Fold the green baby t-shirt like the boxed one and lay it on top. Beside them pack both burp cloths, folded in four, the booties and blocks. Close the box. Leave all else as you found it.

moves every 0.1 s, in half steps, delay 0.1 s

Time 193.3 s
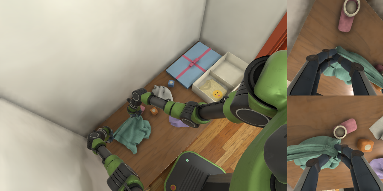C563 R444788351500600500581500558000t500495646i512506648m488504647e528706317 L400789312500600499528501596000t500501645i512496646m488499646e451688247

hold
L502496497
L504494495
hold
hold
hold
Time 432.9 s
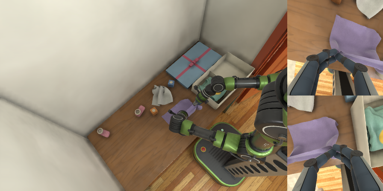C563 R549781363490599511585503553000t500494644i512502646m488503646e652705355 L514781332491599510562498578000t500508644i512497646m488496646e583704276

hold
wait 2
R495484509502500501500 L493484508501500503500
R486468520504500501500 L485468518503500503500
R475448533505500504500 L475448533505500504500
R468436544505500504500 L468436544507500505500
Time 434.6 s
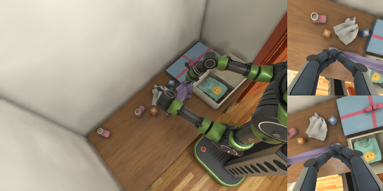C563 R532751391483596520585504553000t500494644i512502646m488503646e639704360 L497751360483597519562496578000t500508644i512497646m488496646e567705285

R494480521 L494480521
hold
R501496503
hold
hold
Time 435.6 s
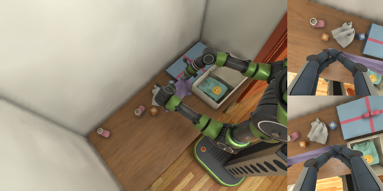C563 R530748395482596521585505553000t500494644i512502646m488503646e636703362 L496748364482596520563495578000t500508644i512497646m488496646e564705287

hold
hold
hold
hold
hold
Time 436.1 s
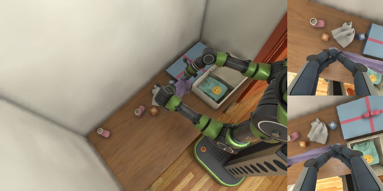C563 R530748395482596521585505553000t500494644i512502646m488503646e636703362 L496748364482596520563495578000t500508644i512497646m488496646e564705287

hold
hold
hold
hold
hold
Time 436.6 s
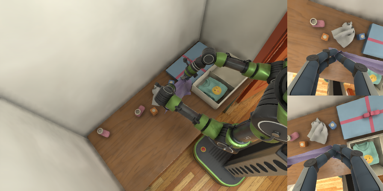C563 R530748395482596521585505553000t500494644i512502646m488503646e636703362 L496748364482596520563495578000t500508644i512497646m488496646e564705287

hold
hold
hold
hold
hold
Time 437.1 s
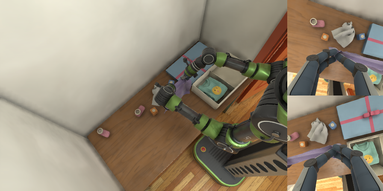C563 R530748395482596521585505553000t500494644i512502646m488503646e636703362 L496748364482596520563495578000t500508644i512497646m488496646e564705287

hold
hold
hold
hold
hold
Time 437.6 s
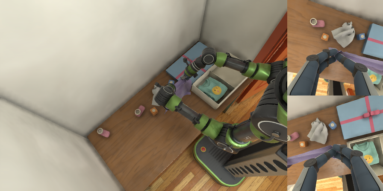C563 R530748395482596521585505553000t500494644i512502646m488503646e636703362 L496748364482596520563495578000t500508644i512497646m488496646e564705287

hold
hold
hold
hold
hold
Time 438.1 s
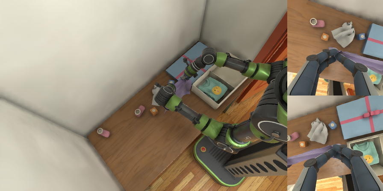C563 R530748395482596521585505553000t500494644i512502646m488503646e636703362 L496748364482596520563495578000t500508644i512497646m488496646e564705287

hold
hold
hold
hold
hold
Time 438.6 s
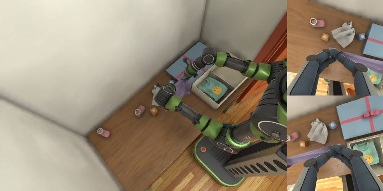C563 R530748395482596521585505553000t500494644i512502646m488503646e636703362 L496748364482596520563495578000t500508644i512497646m488496646e564705287

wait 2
R496508499 L494508498
R488520498 L486520497
R478530490 L476530491
R469534482 L467534481
R462530471 L460528470
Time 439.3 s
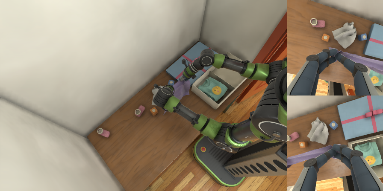C563 R528751394482596521585504553000t500494644i512502646m488503646e635703362 L493751363482596520563495578000t500508644i512497646m488496646e562705288

R459522463 L457522460
R462516453 L462514453
R471510448 L471510446
R486510441 L485508443
R501508441 L501510441
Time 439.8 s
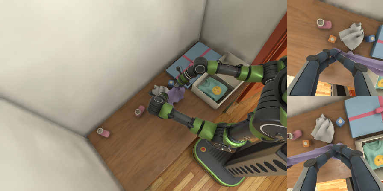C563 R519756385482596521585504553000t500494644i512502646m488503646e629702362 L484756354482596521563495578000t500508644i512497646m488496646e560705288

R515510444 L515510444
R525508452 L523508451
R525508462 L525506462
R523506474 L521506474
R514504486 L514504486
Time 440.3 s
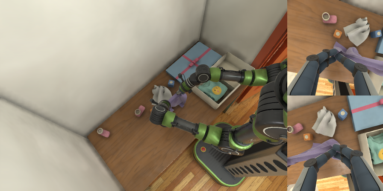C563 R522758374482596521585504553000t500494644i512502646m488503646e632703359 L487758344482596521563495578000t500508644i512497646m488496646e565705285

hold
hold
L501498498
hold
hold
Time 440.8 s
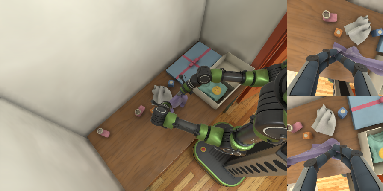C563 R523758373482596521585505553000t500494644i512502646m488503646e634703358 L488758342482596520563495578000t500508644i512497646m488496646e567705284

R504498500
hold
R505498498 L503498499
R508498490 L508498490
R514496480498500499500 L514496480498500499500
R523496468497500497500 L523496468496500499500
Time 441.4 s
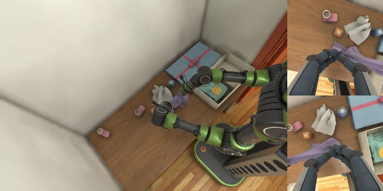C563 R524758373482596521585505553000t500494644i512502646m488503646e634703358 L489758342482596520563495578000t500508644i512497646m488496646e567705284

R531496458497500497500 L531494458
R536498456497500497500 L537498454495500496500
R541500456495500496500 L539500455495500496500
R541504460495500496500 L539504459495500496500
R536506467495500496500 L537506465495498496500
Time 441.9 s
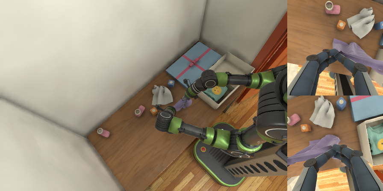C563 R530758364484597518585504553000t500494644i512502646m488503646e639704356 L495758333484597518563496578000t500508644i512497646m488496646e574705282

R530508473 L530506473
R522506481 L522506481496500499500
R515504489498500499500 L513504488
hold
hold
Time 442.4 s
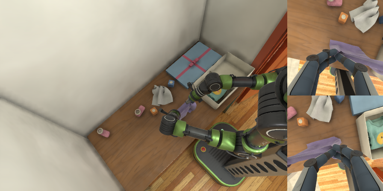C563 R535759359486598516585504553000t500494644i512502646m488503646e644705356 L500759328486598515562497578000t500508644i512497646m488496646e579704280

hold
hold
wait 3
R510508491 L510508491
R518520481 L517518483
R528534470 L528534470
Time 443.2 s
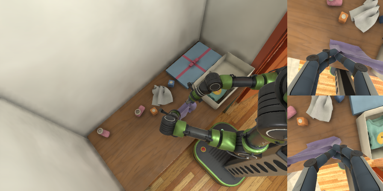C563 R535760359486598516585504553000t500494644i512502646m488503646e644705356 L500760328486598515562497578000t500508644i512497646m488496646e580704280

R535544464 L533542463
R539550459 L539550459
R539552459 L539552459
R538556461 L539554459
R538556463 L537556460
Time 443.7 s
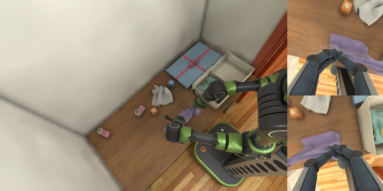C563 R542769351486598516585504553000t500494644i512502646m488503646e650705355 L507769320486598516562497578000t500508644i512497646m488496646e587703279

R534554466 L533554463
R531548469 L529550468
R524540475 L524540475
R519530479 L518530481
R513518488 L511516487
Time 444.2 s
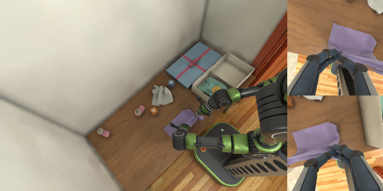C563 R548780344486598516585504553000t500494644i512502646m488503646e654705356 L513780313486598516562497578000t500508644i512497646m488496646e593702280

R507508494
hold
hold
hold
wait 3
R495504509499500497500 L492506510498500499500
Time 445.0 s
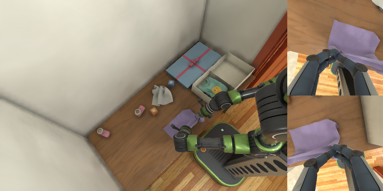C563 R550783343486598516585504553000t500494644i512502646m488503646e654705356 L515782312486598515562497578000t500508644i512497646m488496646e593702281

R484512520 L482512519497500497500
R471522532497500497500 L469522531497500497500
R462528539495500496500 L462528539495500496500
R459534546493500495500 L458534544493500495500
R458536548494500493500 L457536546494500493500
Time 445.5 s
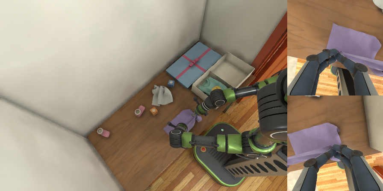C563 R544787348488598513585503553000t500494644i512502646m488503646e649705355 L509786317488598513562498578000t500508644i512497646m488496646e587703280

R459538546494500493500 L459538544494498493500
R459540544492500493500 L460540543494498493500
R463544541492500493500 L463544541492500493500
R466546538492500493500 L464546538492500493500
R472548534494500493500 L470548534492500493500
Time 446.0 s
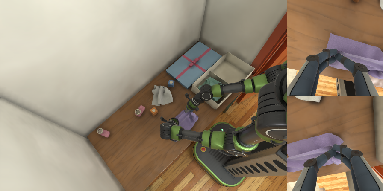C563 R535796357494600508585501553000t500494644i512502646m488503646e633703357 L501796326493600507562499579000t500508644i512497646m488496646e570705283

R477546527493500495500 L475546527493500495500
R483540521495500496500 L482538519495500496500
R488530515495500496500 L489528513497500497500
L495516507
R500506504 L499506504498500499500
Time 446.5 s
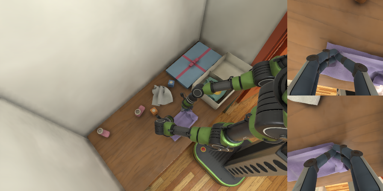C563 R531805363498600503585500553000t500494644i512502646m488503646e617698360 L496805331497600503562499579000t500508644i512497646m488496646e556704288

hold
L503498499
hold
hold
R501504503498500499500 L500504500
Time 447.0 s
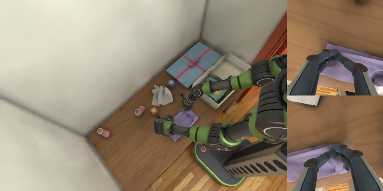C563 R531805363498600503585500553000t500494644i512502646m488503646e615697361 L496805332498600502562500579000t500508644i512497646m488496646e554704289

R499510504 L497510501496500499500
R497516507497500497500 L495514502
R495514507497500497500 L494514504495500496500
R498510506 L497510503
hold
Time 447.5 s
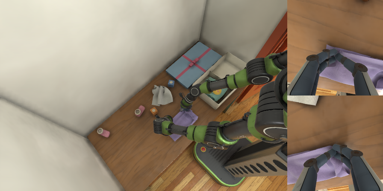C563 R530808364500600501585500553000t500494644i512502646m488503646e609694362 L495808332499600500562500579000t500508644i512497646m488496646e551703291

hold
hold
hold
Rt500518490i500486492m500487493 Lt500482490i500513493m500514492
Rt500503496i500500497m500501498 Lt500496496i500499498m500501497
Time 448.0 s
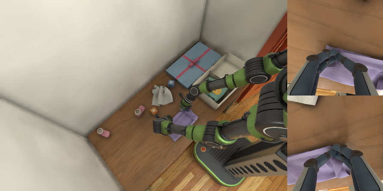C563 R530808364500600501585500553000t500494644i512502646m488503646e606693363 L495808332500600500562500579000t500508644i512497646m488496646e549703291

Rt500486500i500512499m500512500 Lt500512500i500484500m500485500
Rt500480501i500518500m500520501 Lt500518502i500480502m500481501
Rt500480503i500522502m500521502 Lt500518503i500480502m500480502
Rt500490501i500514501m500513501 Lt500510501i500489501m500489501
Ri500507501 Lt500503500i500496500m500496500
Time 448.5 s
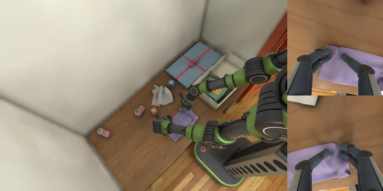C563 R530809364500600501585500553030t500475645i512522646m488522646e606693363 L494808332500600499562501579031t500525646i512477647m488477647e549703291

Rm500501500
R504498501 L501498498
R506498502 L500498496
R509496505 L496498494
R510496506 L496498494
R512494507 L494496493
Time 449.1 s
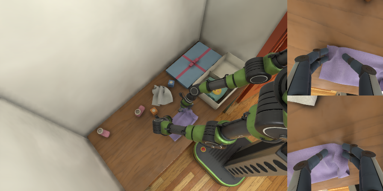C563 R530808364500600501585500553035t500473645i512526647m488525646e607693363 L494808332500600500562500579034t500526646i512475647m488475647e549703291

R510494506 L497494492
R509490505 L496488494
R507482505498500499500 L498482495
R507472503 L498472495
R507460505 L498460495
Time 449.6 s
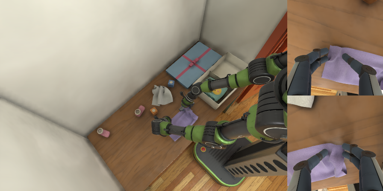C563 R532807366500600501585500553035t500473645i512526647m488525646e612696363 L492807330500600500562500579034t500526646i512475647m488475647e549703291

R509462504 L500460496
R506472502 L501472498
hold
hold
hold
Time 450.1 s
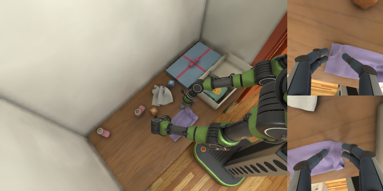C563 R532801366500600500585500553035t500473645i512526647m488525646e619699362 L492801330500600500562501579034t500526646i512475647m488475647e552703289

hold
hold
R498488484502498501500t500501500i500498500m500499500 L497484497505500504500
R489478466500494500500t500506499i500495499m500495499 L490468494511502511500
R479466443500488500500t500502500i500498500m500498500 L479448492517502517500
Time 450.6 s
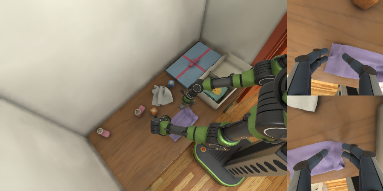C563 R532801366500600500585500553035t500473645i512525647m488525646e619699362 L492800330499600500562500579034t500526646i512475647m488475647e553704289

R471460425500484500500t500506499i500495499m500495499 L470436489524502522500
R466460416500484500500t500498501i500501501m500502501 L463428486527502525500
R464466414500484500500 L458430486529504526500
R466476421500486500500 L457436488527504525500
R470482428501488498500i500502500m500501500 L459444491525504524500
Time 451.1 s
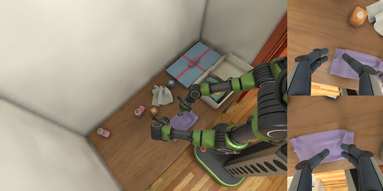C563 R526793351500600501579499561029t500476645i512522647m488523647e616698357 L485787328485597517563497577034t500526646i512475647m488475647e561705285

R478488445501492498500 L464456493520502520500
R484492458501494498500 L474468494516502515500
R492496476500496500500 L484480496509500510500
hold
L500496500
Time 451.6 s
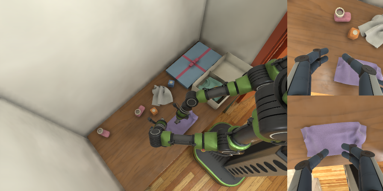C563 R520791339502600502575498566032t500475646i512524647m488524647e609695353 L477779327472591531566494575034t500526646i512475647m488475647e563705284

hold
R504498500
hold
hold
hold
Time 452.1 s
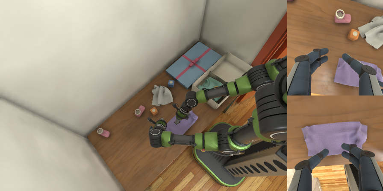C563 R520791339501600501575498567032t500475646i512524647m488524647e609695353 L476778327471591531565495576034t500526646i512475647m488475647e563705284

R503504499 L503502499
R503516499e496516500 L503516499e497516501
R502534501e496532500 L502534501e496534500
R502552501e496546500 L502550501e496548500
R502558501e492548499 L502556501e496552500
R502556501e494550500 L503556499e497552501
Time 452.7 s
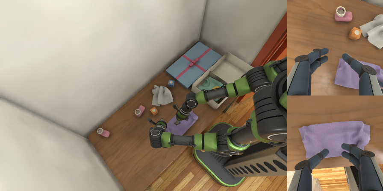C563 R520796339501600501575498567032t500475646i512524647m488524647e609699353 L476783327471591531565495576034t500526646i512475647m488475647e563709284

R502542501e504554500 L503544499e500552500
R503524499e506542500 L503524499e502538501
L504508500
hold
hold
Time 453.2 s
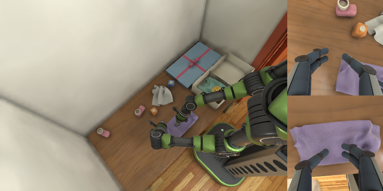C563 R520804339501600501575498567032t500475646i512524647m488524647e609708353 L476792327471591531565495576034t500526646i512475647m488475647e563719284

hold
hold
R504508501501500498500
R506516502
R506522502503500497500
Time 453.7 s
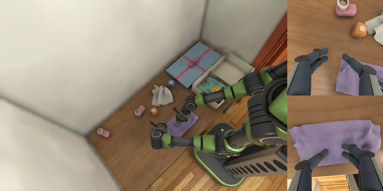C563 R520805339502600502575498567032t500475646i512524647m488524647e609708353 L476792327471591531565495576034t500526646i512475647m488475647e563719284

R506522502
R504516500
hold
hold
hold
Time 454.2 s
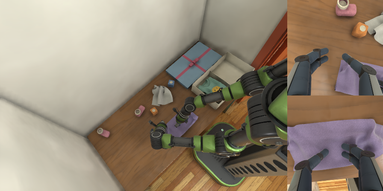C563 R521809339503600503575496566032t500475646i512524647m488524647e605706353 L476792327471591531565495576034t500526646i512475647m488475647e563719284

hold
R504500501
R504504501
R502506501
R503506499
R503506499
R504506500
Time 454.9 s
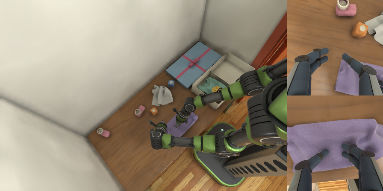C563 R521810339503600503575496566032t500475646i512524647m488524647e604705353 L476792327471591531565495576034t500526646i512475647m488475647e563719284

R504506501
R504506501
hold
hold
hold
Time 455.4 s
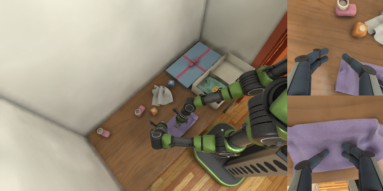C563 R521811339502600502575497567031t500476645i512524647m488524647e603705353 L476792326471591531565495576034t500526646i512475647m488475647e563719284

Rt500503501i500495500m500496500
Rt500504501i500494500m500495500
Ri500494500m500495500
Rt500505500i500494500m500495500
R508506501t500505500i500494500m500495500 L502498501
Rt500505500i500494500m500495500
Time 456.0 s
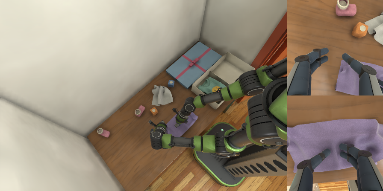C563 R520811339502600502575497567021t500480645i512518647m488518647e603705353 L476792326471591531565495576034t500526646i512475647m488475647e563719284

Rt500504500i500494499m500495500
Rt500504501i500494500m500495500
Rt500504501i500494500m500495500
Rt500504500i500494500m500494500
R508506501t500505500i500494500m500494500
